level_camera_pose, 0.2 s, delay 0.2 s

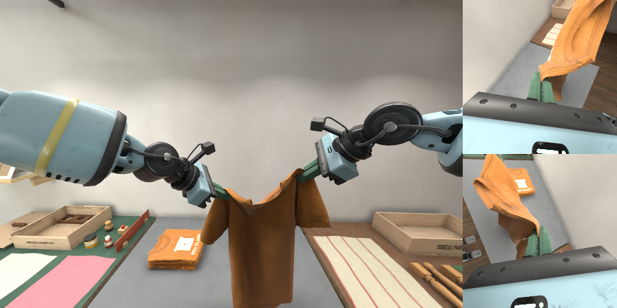R 193 162 393, -43 72 55, 23 -50 83, 3. L -18 217 397, 64 60 48, 34 34 -88, 3. Base. Head 3 14. Camera 675, 0 24 97, 100 0 0
R548540348457572555523450583003 L495554349564560548534534412003 B500500500 E500500

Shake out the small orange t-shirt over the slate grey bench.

R555543344453576544511455589000 L497548346558572539510541409000 E500501
